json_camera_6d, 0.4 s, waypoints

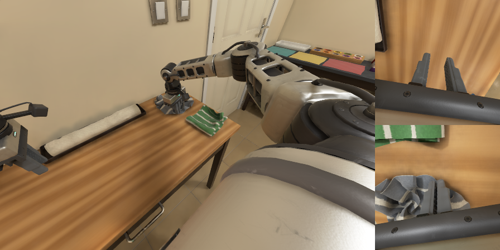R -50 -73 685, 8 65 76, -58 65 -49, 3. L -393 106 352, 1 70 71, 63 55 -55, 26. Base. Head -43 46. Camera 1257, 0 -70 -72
{"right": {"position": [-0.050, -0.073, 0.685], "rotation": [0.812, 0.396, -0.429, -0.578, 0.651, -0.492], "gripper": 0.003}, "left": {"position": [-0.393, 0.106, 0.352], "rotation": [0.777, -0.452, 0.438, 0.629, 0.552, -0.547], "gripper": 0.026}, "base": [0.000, 0.000, 0.000], "head": [-0.750, 0.798]}

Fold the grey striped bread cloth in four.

{"right": {"position": [-0.052, -0.085, 0.672], "rotation": [0.798, 0.414, -0.438, -0.598, 0.638, -0.486], "gripper": 0.002}, "left": {"position": [-0.393, 0.105, 0.352], "rotation": [0.777, -0.452, 0.438, 0.629, 0.552, -0.547], "gripper": 0.026}, "base": [0.000, 0.000, 0.000], "head": [-0.748, 0.798]}
